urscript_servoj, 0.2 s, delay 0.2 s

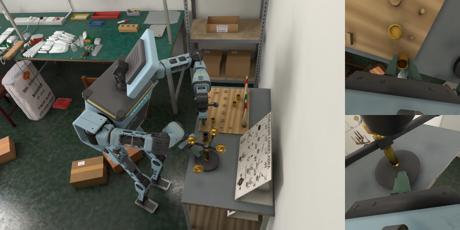R joints 106 -15 -128 92 -141 97 -39, 463 48 32, 81 -24 -54, -29 -96 -1, 0. L joints 98 62 -96 123 -106 78 -92, 389 281 55, 0 0 -100, 42 -91 0, 27. Torso joints 444. Base. Camera 950 -772 1445, -41 54 -73, 86 49 -12
servoj([1.8440, -0.2607, -2.2269, 1.6078, -2.4564, 1.6881, -0.6872]) # right
rq_move(255) # right
servoj([1.7102, 1.0881, -1.6683, 2.1446, -1.8461, 1.3696, -1.6134]) # left
rq_move(193) # left
set_torso([0.444])
set_base([0.000, 0.000, 0.0000])

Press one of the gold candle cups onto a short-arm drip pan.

servoj([1.8314, -0.2482, -2.2325, 1.5931, -2.4500, 1.6491, -0.6988]) # right
servoj([1.8195, 1.0154, -1.5743, 2.1103, -1.6969, 1.4985, -1.6357]) # left
rq_move(220) # left
set_torso([0.443])
